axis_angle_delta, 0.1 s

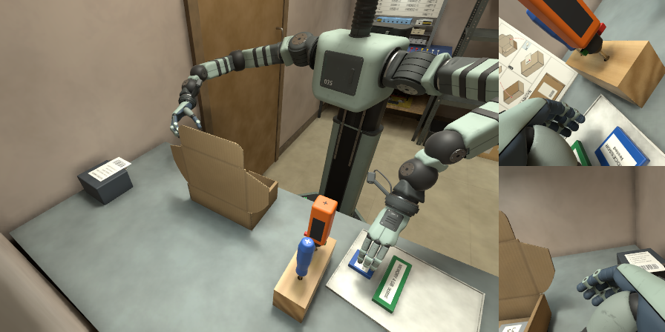R 588 -268 966, 6 86 -50, 100 -7 0, 60, tips 12 3 105, 18 75 106, 4 75 105, -11 76 102. L 492 377 873, 1 -1 -100, -99 -12 -1, 69, tips 13 1 104, 18 -80 105, 3 -80 105, -10 -81 103. Base. Camera 927 461 1391, -51 -61 -61, -76 65 -2

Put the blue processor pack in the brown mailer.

right position: 0.0 0.0 0.0; index: 0.0 0.0 0.0; middle: 0.0 0.0 0.0; ring: 0.0 0.0 0.0
left position: 0.1 0.0 -1.6; rotation: 0.00 0.10 1.00 0.5; gripper: 6.8; thumb: 0.0 0.0 0.0; index: 0.0 0.0 0.0; middle: 0.0 0.0 0.0; ring: 0.0 0.0 0.0
base: 0.0 0.0 0.0
